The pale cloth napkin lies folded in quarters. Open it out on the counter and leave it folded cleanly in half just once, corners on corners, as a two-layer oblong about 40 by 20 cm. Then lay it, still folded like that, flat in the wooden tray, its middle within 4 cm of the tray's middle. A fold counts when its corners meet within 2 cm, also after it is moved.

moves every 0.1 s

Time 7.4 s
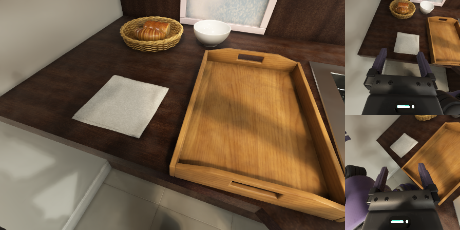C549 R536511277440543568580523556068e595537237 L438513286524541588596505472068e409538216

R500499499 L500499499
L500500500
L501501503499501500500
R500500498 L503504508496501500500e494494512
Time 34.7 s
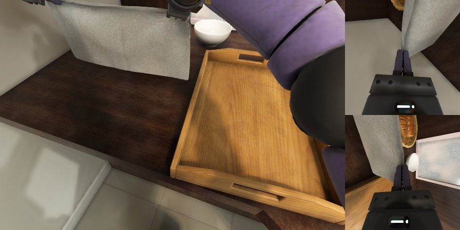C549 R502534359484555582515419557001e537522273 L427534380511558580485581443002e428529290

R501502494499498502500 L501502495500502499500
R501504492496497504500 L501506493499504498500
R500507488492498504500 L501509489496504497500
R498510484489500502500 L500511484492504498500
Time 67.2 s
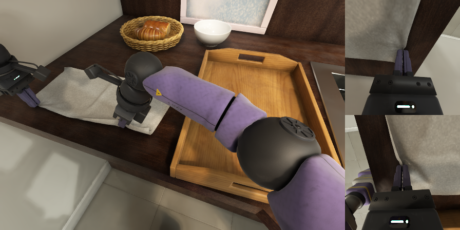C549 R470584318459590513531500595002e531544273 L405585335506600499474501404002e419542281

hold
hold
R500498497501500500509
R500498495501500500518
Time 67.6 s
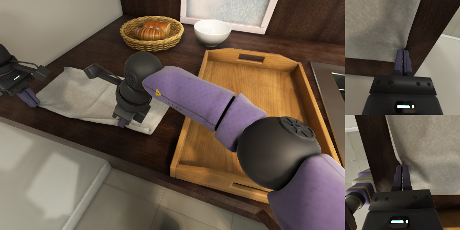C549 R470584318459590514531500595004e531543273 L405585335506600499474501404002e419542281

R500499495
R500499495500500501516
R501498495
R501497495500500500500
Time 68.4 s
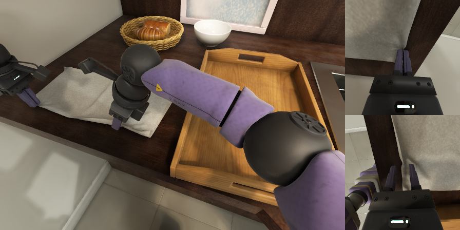C549 R470579316459590514531500595028e533542274 L405585335506600499474501404002e419542281

R510484497498501496500
R516489497498501493500e500494500
R521493496497501491500
R525497496496501489500
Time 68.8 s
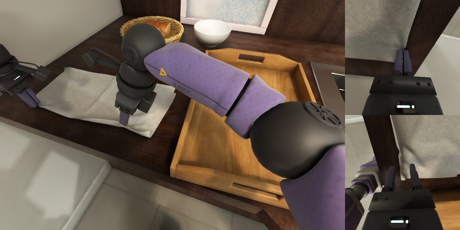C549 R477575315469595510533500594031e534538274 L405585335506600499474501404002e419542281

R525499495497500489500
R521500495497500490500
R515501496497501492500
R509501496498500495500
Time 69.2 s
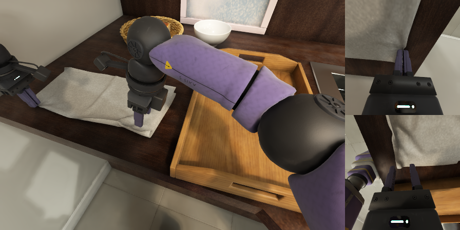C549 R485575314482598506533500594031e535536274 L405585335506600499474501404002e419542281

R505501497
R502500498500500499500
hold
hold
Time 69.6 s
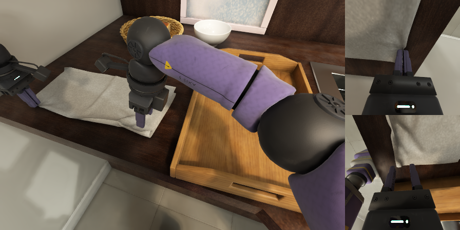C549 R485575314484599506533500594031e535536274 L405585335506600499474501404002e419542281

R501503496499500498492
R502506494498500495487
R503510492498500493500
R504512492498500492500
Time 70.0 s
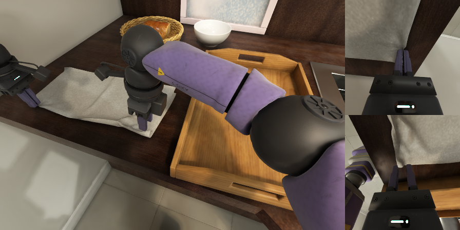C549 R486578312490599503533500594018e533536274 L405585335506600499474501404002e419542281

R504511493498500494500
R502510495499500497500
R502509497
R501508498500500499500
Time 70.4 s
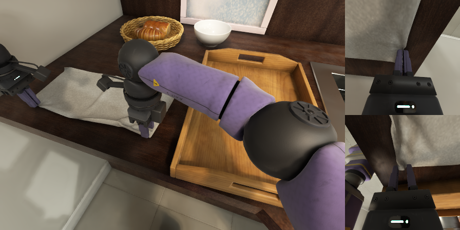C549 R487584311496600501533500594018e532538274 L405585335506600499474501404002e419542281

R501506498
R501504498
R501502498
hold
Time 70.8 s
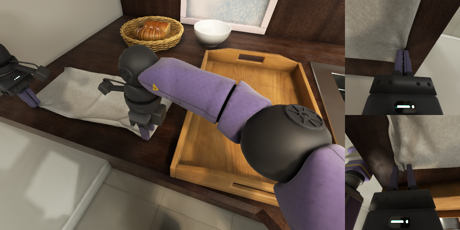C549 R487585311497600501533500594018e531539274 L405585335506600499474501404002e419542281

hold
R501500498
R501501498500500500491
R501501499500500500491
R501500500
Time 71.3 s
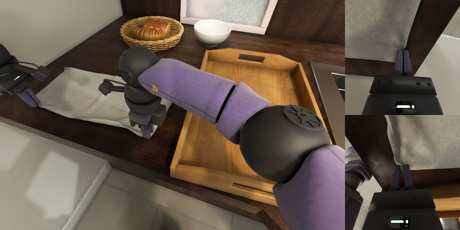C549 R487586311497600501533500594008e531539274 L405585335506600499474501404002e419542281

R502499500500500500497
R502499500
R501499500
R501499500
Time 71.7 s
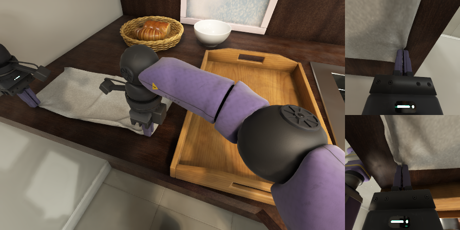C549 R487586312497600501533500594002e530539274 L405585335506600499474501404002e419542281

hold
hold
hold
R502498498
R502495498
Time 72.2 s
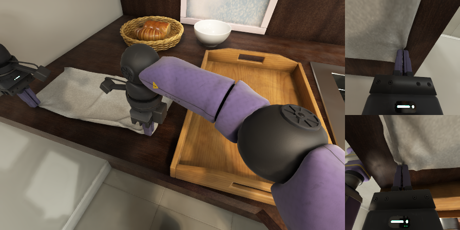C549 R487585312497600501533500594002e530539274 L405585335506600499474501404002e419542281

R501492499
R501490499
R501488499
R502489499
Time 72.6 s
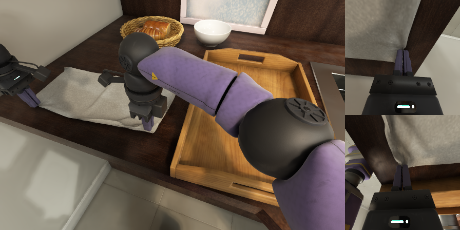C549 R487581313497600501533500594002e530537274 L405585335506600499474501404002e419542281

R502491499
hold
R501498498
hold
hold
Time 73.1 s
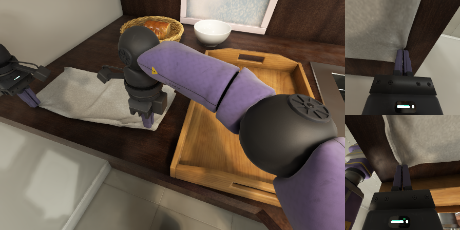C549 R487579313497600501533500594002e530535274 L405585335506600499474501404002e419542281

R501497499501500501500 L501497498501500500500
R501494500502500502500 L502492499
R501490501504500502500 L503485501502500499500
R502487502505500503500 L505478501504500498500
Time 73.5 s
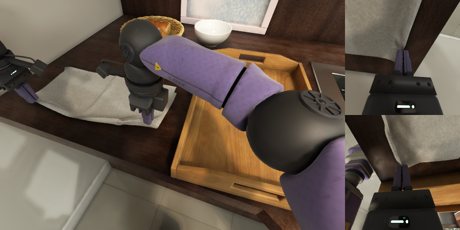C549 R488576314495600505533497594002e532534274 L406581336507600501474503404002e419541281

R503483504506500504500 L506473502505500498500
R503480506506500503500 L506472504506500498500
R505478509507499503500 L507472508507500498500
R506475511508499503500 L508472511509500497500
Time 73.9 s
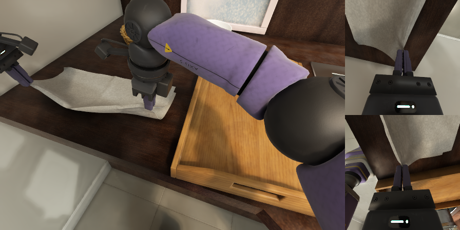C549 R489567319490598515533489594002e535531274 L408569340511599511474513404002e419537282

R507472513509499503500 L509471512510500497500
R508471514510499503500 L509471513511500498500
R509472514510499502500 L510472514511499498500
R510473515510499502500 L511473515512499498500
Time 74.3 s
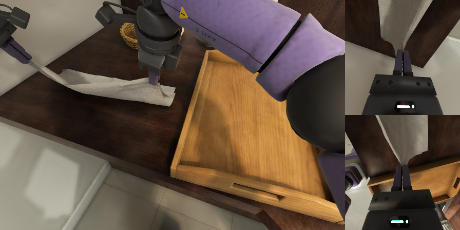C549 R492555326486595529532477592002e538524273 L412556348514595527475529408002e422533285

R510475517511499502500 L511475517513499498500
R511476518511498501500 L511477518513499499500
R512477519511498501500 L511478519513498500500
R513478520512498502500 L511478520514498500500
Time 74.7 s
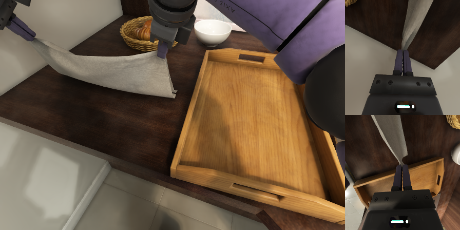C549 R497545335483588543530463588002e539520273 L416546357514588545478547415002e424530287

R513478519512498501500 L512478520514498500500
R512480518512498501500 L512479519514498501500
R511483517512498501500 L510482517513497501500
R510486516511498501500 L509485516511497502500
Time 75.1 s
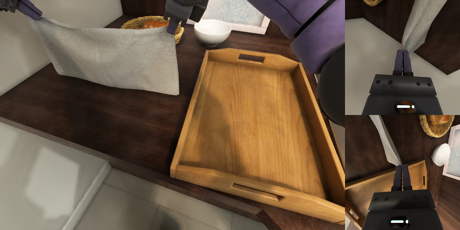C549 R502536344480579557528448581002e540518272 L420538366511578561480562424002e427529289

R509488515511497501500 L508488516509496503500
R509491514511497501500 L508490515508495503500
R510492512510497502500 L508492513508496503500
R509493510509497502500 L507492511507496503500
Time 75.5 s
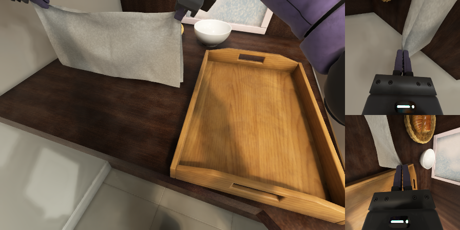C549 R505532351475569568525437574002e542518272 L423534374504571571482570431002e430528291

R506495507507498501500 L505494508505497502500
R504496503505499500500 L503496504504498501500
R502498499 L502498500502499501500
R501499497501500500500
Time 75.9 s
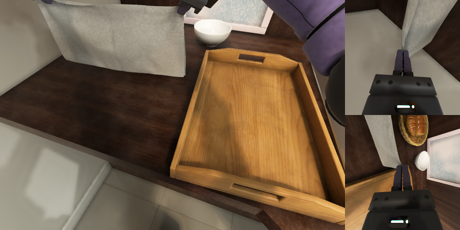C549 R506531354474565571525433570002e543519272 L424533377500568573482572433002e432528292

R501500496
hold
hold
hold
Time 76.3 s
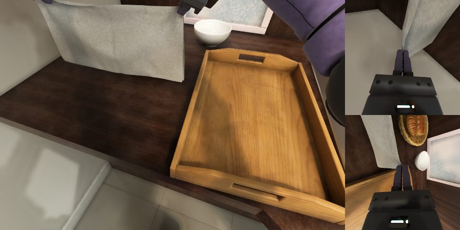C549 R506531354474565571525433570002e543519272 L424533376500568573482572433002e432528292

hold
R501500495
R501500494
hold
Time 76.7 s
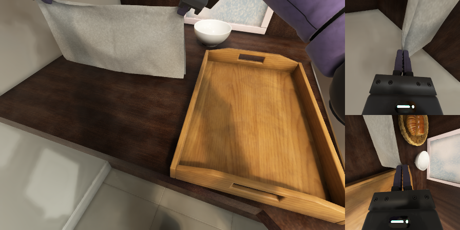C549 R506531353474565571525433570002e544519272 L424533376501568573482572433002e432528292

hold
hold
hold
hold
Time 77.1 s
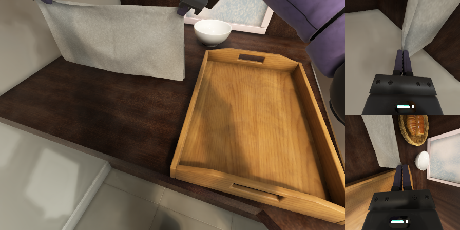C549 R506531353474565571525433570002e544519272 L424533376501568573482572433002e432528292

hold
hold
hold
hold
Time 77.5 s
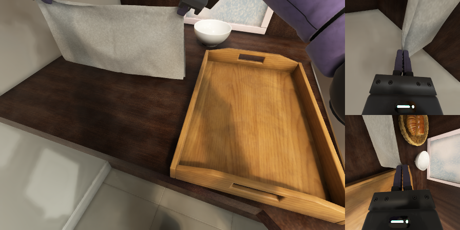C549 R506531353474565571525433570002e544519272 L424533376501568573482572433002e432528292

hold
hold
hold
hold
R501504495499500500500 L502505496499502498500
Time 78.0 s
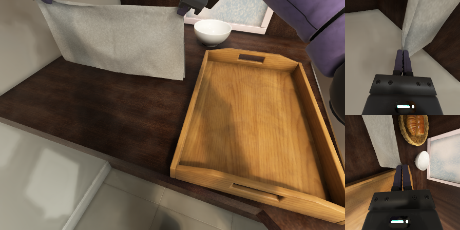C549 R506531353474565571525433570002e544519272 L424533376501568573482572433002e432528292

R500509494497501500500 L502512494498504496500
R499513490494502500500 L501518490496505496500
R498515486491502501500 L501520486493505496500
R497516482489502501500 L500519482491505497500
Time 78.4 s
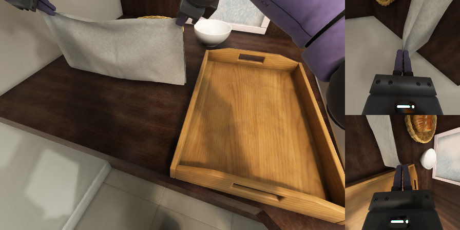C549 R506536351475570567526438574002e544520272 L424539374508571570482570431002e430530291

R496516479488502501500 L499517478489504499500
R496517476488502500500 L498516476486503500500
R496517474490502500500 L498516475485503500500
R495518474491502499500 L498517474486503499500
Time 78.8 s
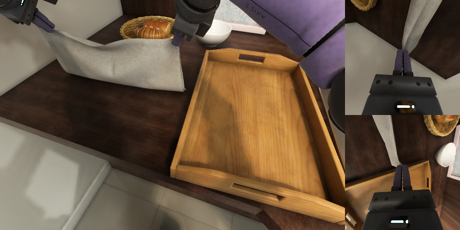C549 R503544342477581554529453583002e547522272 L422548365514584552478554419002e428531290

R494520473491502499500 L497518472488503498500
R494522473490502499500 L497520472489503497500
R494522473490502499500 L498521473489503497500e495512495
R495523474490501499500 L498522473489502498500
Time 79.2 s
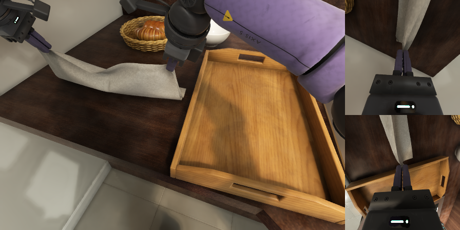C549 R500554331480588542531465588002e550526273 L421556354519591536476540412002e423536286

R495524475491501499500 L498523474489501498500
R494525475491501498500 L497524475489501499500
R495526476490501498500e495515502 L496525475490501501500
R495527477490501499500e496519501 L496525476491500502500
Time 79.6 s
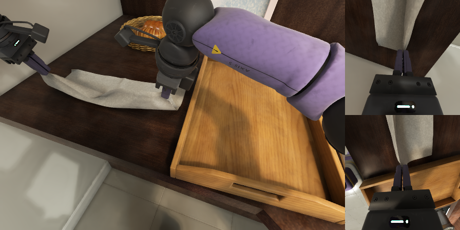C549 R498565321483594529532477592002e550531273 L419567344520596521475526407002e418539281

R495526477491501500500 L496525477491500502500
R495526479491500500500 L497524478490500502500
R496526481490500500500 L497523480490500503500
R497524482490500500500 L497522482491500503500
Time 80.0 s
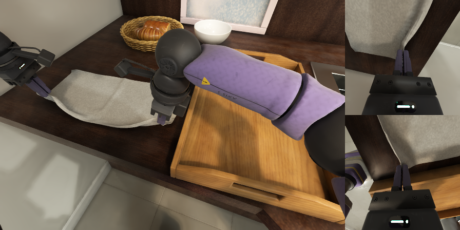C549 R495577313483597516533490594002e549538273 L417578336517598507474511404002e415541277

R497520483491500500500 L497520483492500502500
R498514487494500499500 L498514486494500501500
R499509491497501499500 L499508490496500501500
R500504495 L500503494
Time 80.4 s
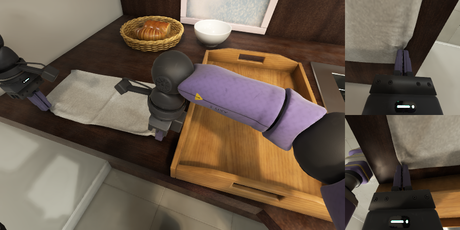C549 R494584308484598507533499594002e548542273 L416585331515599498474502403002e414542276

R501501497499500501500
hold
R500499499500500500500
hold
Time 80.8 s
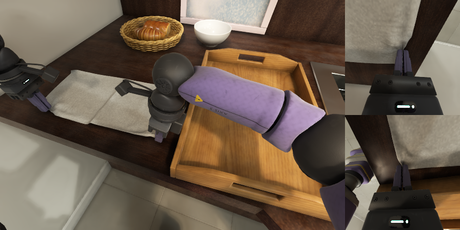C549 R494585307484598506534500594002e548542273 L415585331514599497474501403002e414542276

hold
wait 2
R501499499
R501499500
hold
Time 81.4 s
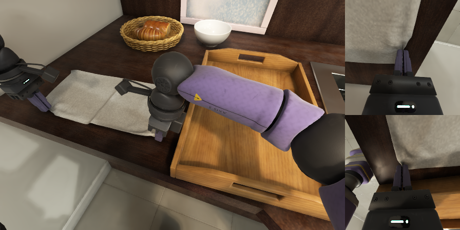C549 R494585308484599506533500594002e548542273 L415585331514599497474501403002e414542276

R500499499
hold
hold
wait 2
R502499498 L499500498
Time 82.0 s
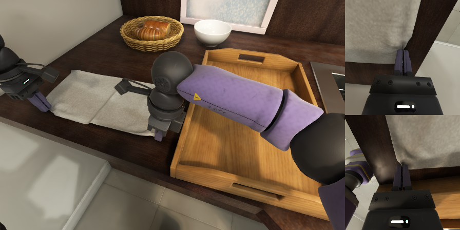C549 R494585308484599506533500594002e548542273 L415585331514599497474501403002e414542276

R503499498 L497500499
R503499498 L496500499
R503499497500500500511 L496500498500500500511
R502499496 L498500496
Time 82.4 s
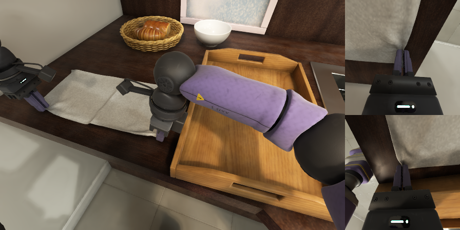C549 R495585307484599506533500594003e549542273 L413585331515599497474501403011e415543277

R500499495500500500520 L499499494500500501518
R499499494 L500498493
R500499493500500500510 L500498493500500500510
R500498493 L500498493
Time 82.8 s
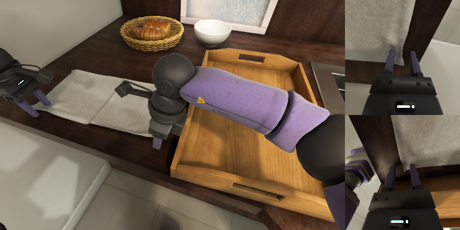C549 R494584306484599505534500594032e550542273 L413585330514599497474500403032e414542275

R500498494500500500503 L500497493500500500503
R500494496 L500494495
R500489498 L501490496
R500483499501502500500 L501484497500500499500
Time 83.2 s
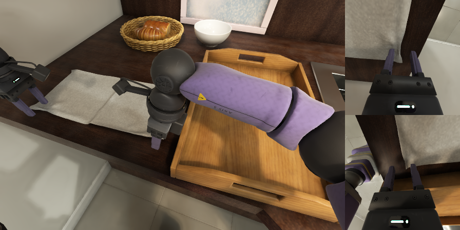C549 R494581305484599506534500594035e550541273 L413582329514599496474500403035e413540274

R500480499503505500500 L501480497500500498500
R498480499505511501500 L501482497499500497500
R497481500507517501500 L502486497499500495500
R498485501507522501500 L502489497499500494500
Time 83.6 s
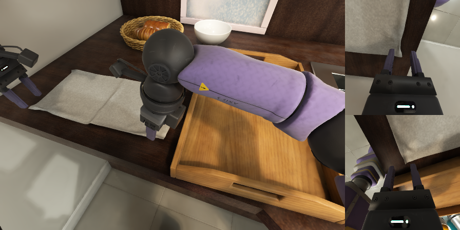C549 R493573305485597517552493585035e550536273 L413575329520598495474501403035e414540276

R498488501506527502500 L502491497499500495500
R498492501504532503500 L502495497
R499495501502535504500 L501498497
R500497500502537505500 L501499497500500500500
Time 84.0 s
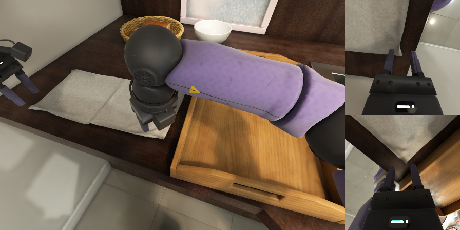C549 R492570306492596528587493550035e548534274 L413573329524597494474501403035e415539277

R500498500501538505500
R500498500501539505500
R500498500500539504500
R501499499499538504500e484494501
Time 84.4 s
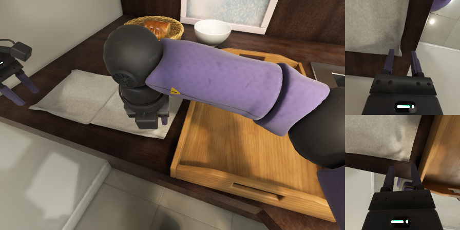C549 R492569307503596529600499493035e543534274 L413573329524597494474501403035e415539278

R501500499498538503500e484487500
R501501498496539503500
R500501498496539503500e481491499
R500501497496539503500
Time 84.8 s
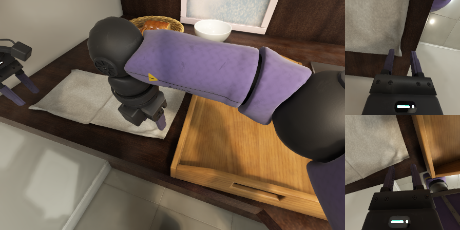C549 R492570307514597519579501438035e537529274 L413573329524597494474501403035e415539278

R500501497496538504500
R499503497496537505500e487497498
R499503496497536505500
R498503496498534506500
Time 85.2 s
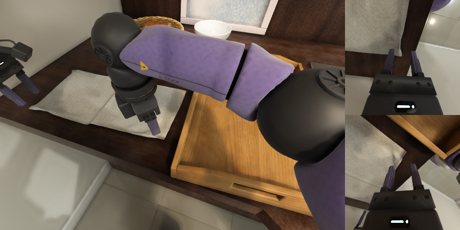C549 R491572307513599505533501406035e533528274 L413573329524597494474501403035e415539277

R497504496498532507500
R498503497499527505500
R500502497499519503500
R500500497499509502500
